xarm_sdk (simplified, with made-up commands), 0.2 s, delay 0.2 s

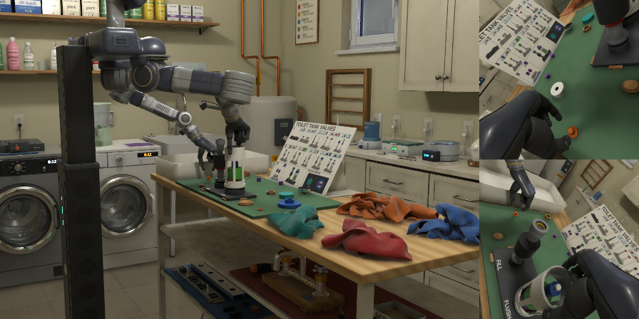R 442 -78 192, 1 0 -100, 77 64 1, 47, tips 15 4 125, 14 86 126, 6 45 63, -10 43 56, -22 41 51. L 496 278 67, 0 0 -100, -76 65 0, 16, tips 15 -25 124, 15 -69 125, 6 -43 74, -10 -40 66, -22 -39 60. Base. Camera -468 -1840 451, 46 87 -15, 88 -47 0
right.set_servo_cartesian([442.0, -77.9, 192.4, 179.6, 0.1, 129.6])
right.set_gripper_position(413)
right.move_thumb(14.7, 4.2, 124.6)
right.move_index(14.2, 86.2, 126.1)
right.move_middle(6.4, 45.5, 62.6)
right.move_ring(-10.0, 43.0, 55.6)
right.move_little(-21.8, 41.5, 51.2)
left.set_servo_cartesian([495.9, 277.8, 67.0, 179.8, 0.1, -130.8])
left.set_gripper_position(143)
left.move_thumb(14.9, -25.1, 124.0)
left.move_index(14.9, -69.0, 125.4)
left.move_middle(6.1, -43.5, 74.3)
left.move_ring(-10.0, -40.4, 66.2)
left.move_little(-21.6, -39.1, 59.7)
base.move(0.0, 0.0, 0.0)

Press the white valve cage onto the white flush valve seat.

right.set_servo_cartesian([442.7, -80.6, 191.8, 180.0, 0.0, 129.5])
right.set_gripper_position(295)
right.move_thumb(14.7, 3.2, 124.6)
right.move_index(14.2, 87.3, 126.0)
right.move_middle(6.4, 45.5, 62.5)
right.move_ring(-10.1, 43.3, 55.1)
right.move_little(-21.2, 41.0, 51.8)
left.set_servo_cartesian([496.8, 278.2, 42.7, 179.8, 0.1, -130.8])
left.set_gripper_position(83)
left.move_thumb(14.9, -29.1, 124.0)
left.move_index(14.9, -64.0, 125.4)
left.move_middle(6.0, -43.5, 74.7)
left.move_ring(-10.1, -40.7, 66.5)
left.move_little(-21.1, -39.1, 60.2)
base.move(0.1, 0.0, 0.0)
